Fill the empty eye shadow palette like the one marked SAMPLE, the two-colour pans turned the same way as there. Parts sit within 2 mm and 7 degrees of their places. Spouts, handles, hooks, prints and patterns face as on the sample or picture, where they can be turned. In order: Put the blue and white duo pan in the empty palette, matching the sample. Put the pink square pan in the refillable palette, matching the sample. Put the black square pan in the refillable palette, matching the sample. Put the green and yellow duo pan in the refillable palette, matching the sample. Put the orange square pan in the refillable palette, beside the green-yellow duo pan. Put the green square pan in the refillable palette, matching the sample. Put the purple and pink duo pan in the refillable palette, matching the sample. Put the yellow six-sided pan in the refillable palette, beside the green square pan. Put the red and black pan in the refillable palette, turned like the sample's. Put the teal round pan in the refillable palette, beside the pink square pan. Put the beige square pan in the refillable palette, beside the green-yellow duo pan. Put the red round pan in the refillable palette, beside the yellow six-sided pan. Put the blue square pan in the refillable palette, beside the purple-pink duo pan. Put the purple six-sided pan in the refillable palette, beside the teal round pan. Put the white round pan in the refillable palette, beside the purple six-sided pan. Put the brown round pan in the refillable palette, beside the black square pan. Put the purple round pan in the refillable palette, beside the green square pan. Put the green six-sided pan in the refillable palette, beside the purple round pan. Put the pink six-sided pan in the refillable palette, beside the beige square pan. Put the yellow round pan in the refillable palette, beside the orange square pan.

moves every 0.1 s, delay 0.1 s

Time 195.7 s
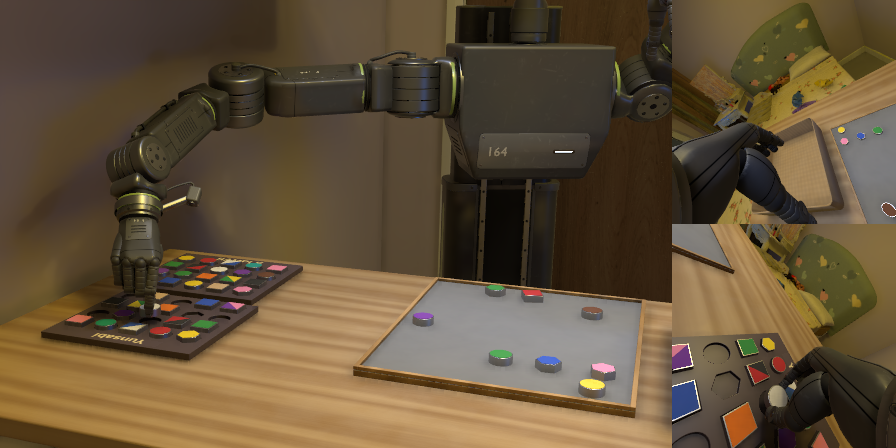C513 R438594540500600500516500401015t513520605i512558606m506537556r492535550l482534545e459531629 L606510540500600500495500600081t513510603i518411604m503410605r489410602l476412586e666471610

R500501501500499500500
R500504501
R500506502
R500506502
R501505501
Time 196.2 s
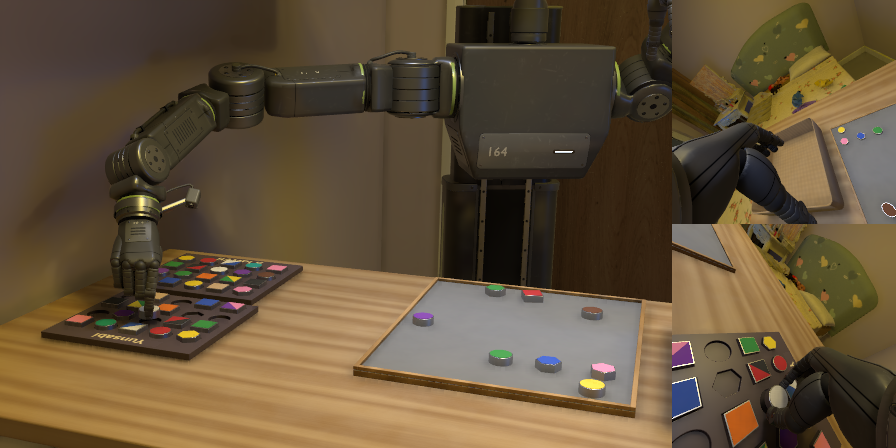C513 R437596540500600500517500401015t512520604i512558606m506537556r492535550l482534545e459531628 L606510540500600500495500600081t513510603i518411604m503410605r489410602l476412586e666471610

R501504501
hold
hold
hold
Rt501505499i501494499
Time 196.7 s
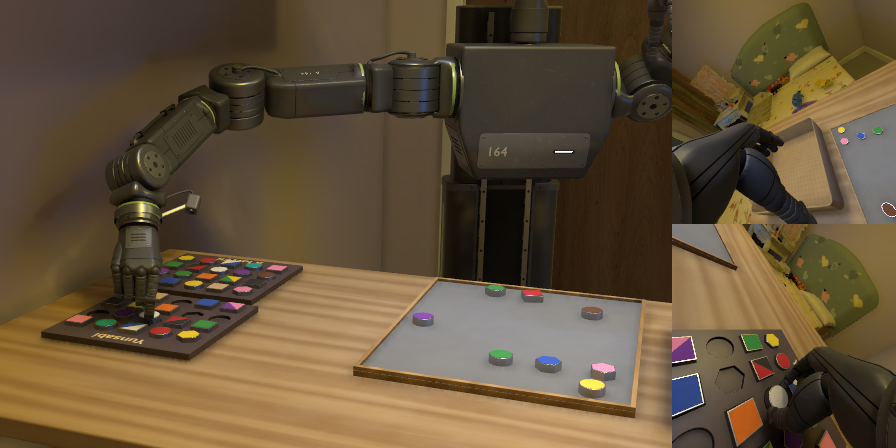C513 R437598540500600500517500401015t512520604i512558606m506537556r492535550l482534545e459532628 L606510540500600500495500600081t513510603i518411604m503410605r489410602l476412586e666471610

Rt500502500i500498500
Rt500499500i500501500
Rt500499500i500502500
Rt500498500i500502500
Rt500498500i500503500
Rt500497500i500504500
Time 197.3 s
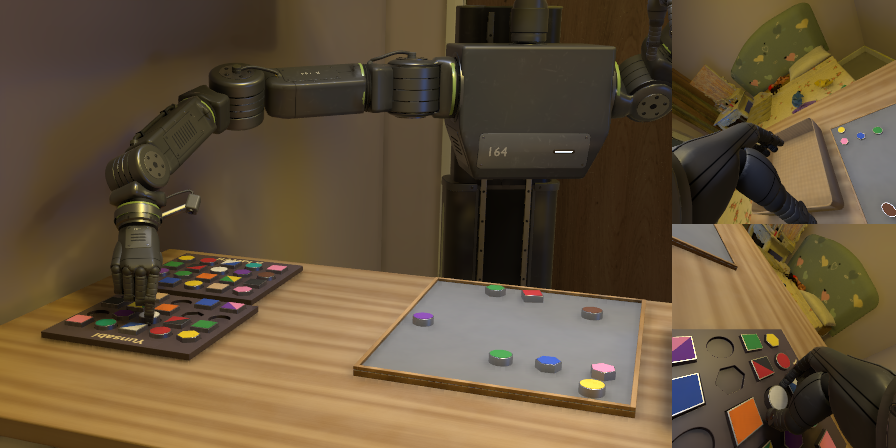C513 R437598540500600500517500401018t512518604i512560606m506537556r492535550l482534545e459532628 L606510540500600500495500600081t513510603i518411604m503410605r489410602l476412586e666471610

Rt500499500i500504500
hold
Ri500502500
hold
R501497501
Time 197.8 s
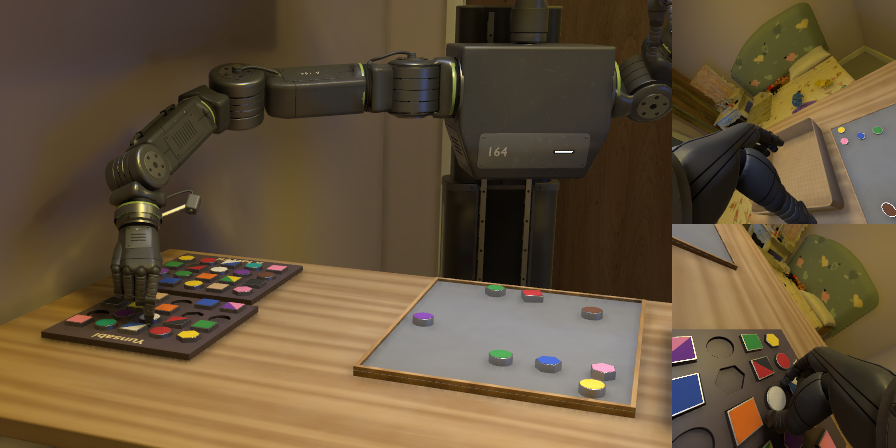C513 R437598540500600500517500401021t512517604i512563606m506537556r492535550l482534545e459532628 L606510540500600500495500600081t513510603i518411604m503410605r489410602l476412586e666471610

R501494501
R501489501m500500501r500500501l500500501
R502485502t500499500m500499504r500500502
R507482502500498500500r500500503l500500501
R514481502500497500500t501499500m500500504l500500501
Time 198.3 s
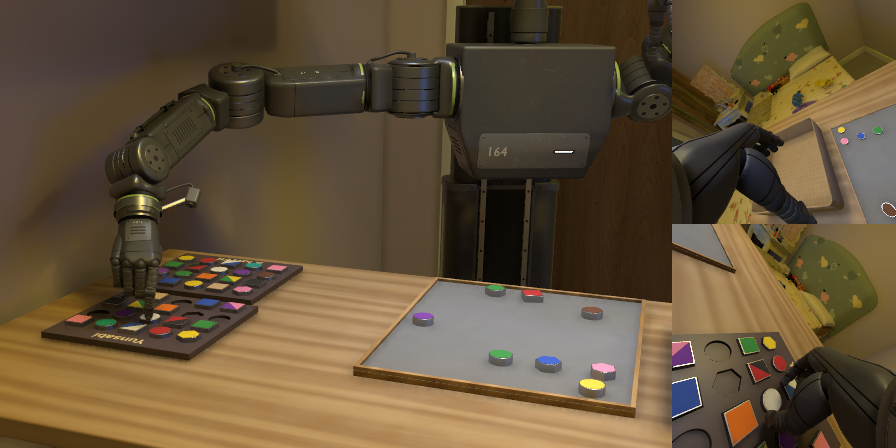C513 R438594541500600500517500402022t512516604i512564606m506536559r492535552l481534546e459531629 L606510540500600500495500600081t513510603i518411604m503410605r489410602l476412586e666471610

R527484503500495500500t501499500m500500503l500500501
R541488504500493500500r500500502l500500501
R556493504500491500500l500500501
R567496505500491500500l500500501
R574498506500490500500r500499501
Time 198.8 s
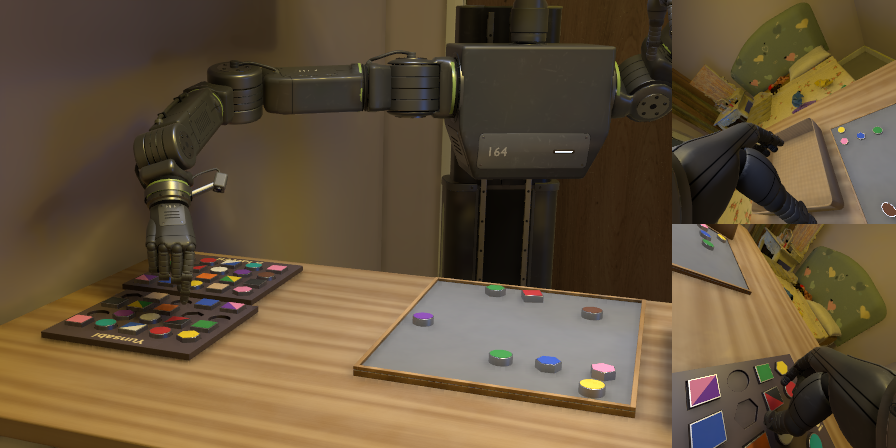C513 R454590541500600500527500404022t513515604i512564606m506536562r492535554l481534548e458530635 L606510540500600500495500600081t513510603i518411604m503410605r489410602l476412586e666471610

R576498506500490500500r500499501l501499502
R577499506500490499500
R577499506500491499500
R578500507500491499500
R578499506500491499500
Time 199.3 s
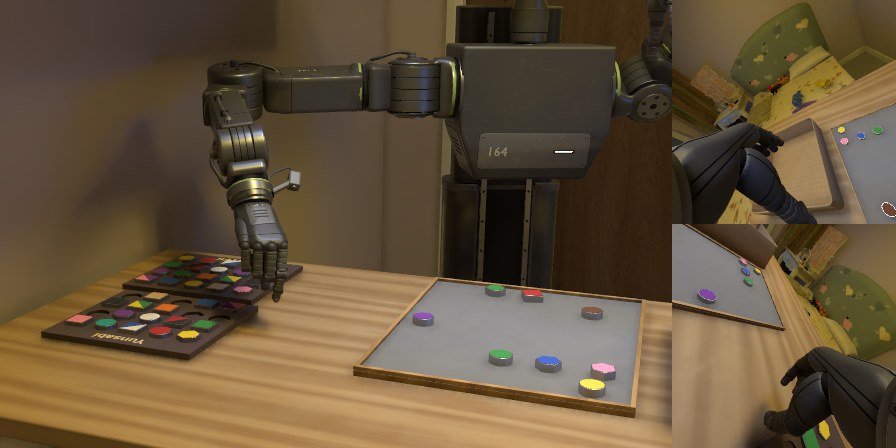C513 R488590543499600500540500408022t513515604i512564606m506536562r492534555l482533550e458530635 L606510540500600500495500600081t513510603i518411604m503410605r489410602l476412586e666471610

R577499506500490499500
R577499506500490499500e506498471
R577499506500490499500e509496466 Le500499499
R577499506500491500500e511496461
R576499506500491500500e515496457
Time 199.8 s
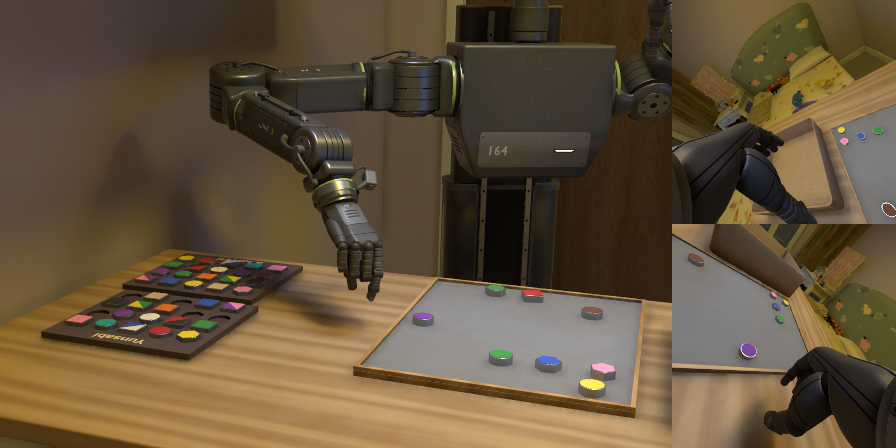C513 R516589545500600500551500414022t513515604i512564606m506536562r492534555l482533550e460530623 L606510540500600500495500600081t513510603i518411604m503410605r489410602l476412586e666470610

R576499507500491500500e519497454
R576499507500491499500e524498450
R577499507500490499500e529499448
R577499506500490499500e533500447
R577499506499490499500e539501447
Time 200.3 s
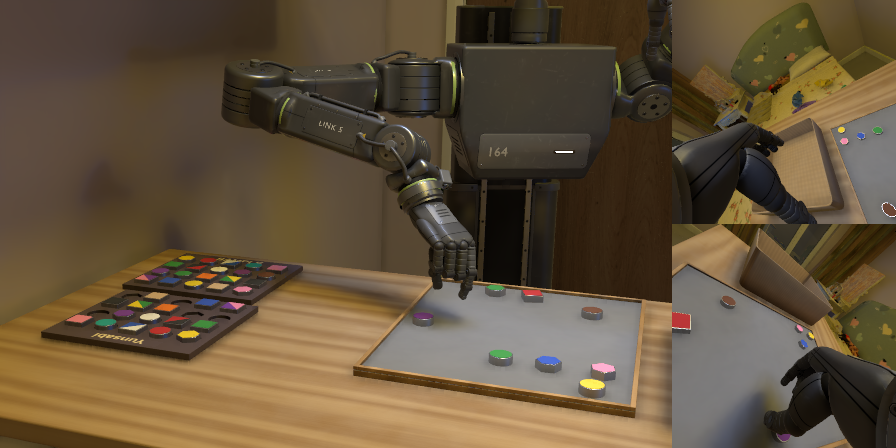C513 R547589547500600501562501421022t513515604i512564606m506536562r492534555l482533550e470529603 L606510540500600500495500600081t513510603i518411604m503410605r489410602l476412586e666470610

R577499506499491499500
R576499507499491500500
R574501507500491500500
R570503506500491500500e553504460
R561506505500491499500
